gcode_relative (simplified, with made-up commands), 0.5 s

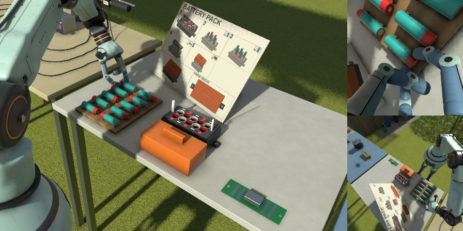R 522 201 37, 0 -58 -81, 0 81 -58, 33, tips 0 28 102, 20 12 146, -20 12 146. Base. Camera -210 -535 662, 66 45 -60, 60 -80 6

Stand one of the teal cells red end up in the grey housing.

G91 G1 X-0.1 Y0.0 Z-0.7 A0.0 B0.0 C0.0 S10.7
M100 (index) -15.9 -9.3 -7.8
M100 (middle) 15.9 -9.3 -7.8
